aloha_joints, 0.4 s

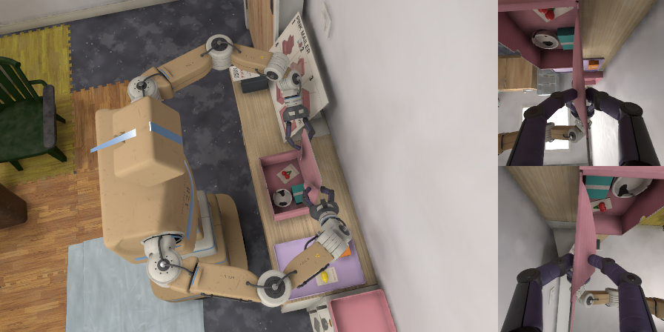R joints 88 28 -88 60 -49 43 -44, 545 -82 182, -1 85 -53, -100 -2 -1, 16, tips 0 -16 144, 0 17 145. L joints 89 30 -91 65 -43 42 -39, 544 83 182, 2 -85 -53, 100 1 1, 8, tips 0 13 144, 0 -12 144. Torso joints 483. Base. Camera 298 -492 1506, 3 38 -92, 98 -20 -5
[1.551, 0.524, -1.592, 1.138, -0.759, 0.724, -0.675, 0.06, 0.000, 0.013, 0.144, 0.000, -0.012, 0.144, 1.536, 0.480, -1.543, 1.047, -0.856, 0.757, -0.775, 0.13, 0.000, -0.016, 0.144, 0.000, 0.017, 0.145, 0.483, 0.000, 0.000, 0.000]

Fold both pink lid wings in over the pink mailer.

[1.549, 0.530, -1.589, 1.141, -0.759, 0.724, -0.672, 0.00, 0.000, 0.001, 0.140, 0.000, 0.003, 0.138, 1.533, 0.481, -1.539, 1.046, -0.855, 0.757, -0.771, 0.00, 0.000, -0.005, 0.141, 0.000, 0.002, 0.140, 0.483, 0.000, 0.000, 0.000]
